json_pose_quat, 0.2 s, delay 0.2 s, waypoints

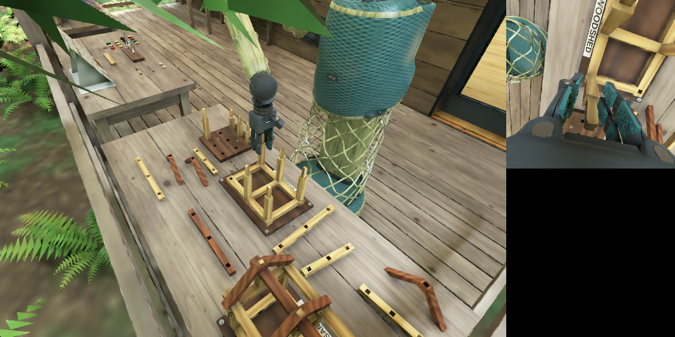R 669 29 122, 1 0 -100, 99 -15 1, 38. Base. Camera 1229 564 743, -50 -52 -69, -72 70 0
{"arm": {"position": [0.669, 0.029, 0.122], "rotation": [0.004, 0.759, 0.652, 0.001], "gripper": 0.038}, "base": [0.000, 0.000, 0.000]}

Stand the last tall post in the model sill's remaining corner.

{"arm": {"position": [0.669, 0.015, 0.152], "rotation": [0.003, 0.762, 0.648, 0.002]}, "base": [0.000, 0.000, 0.001]}
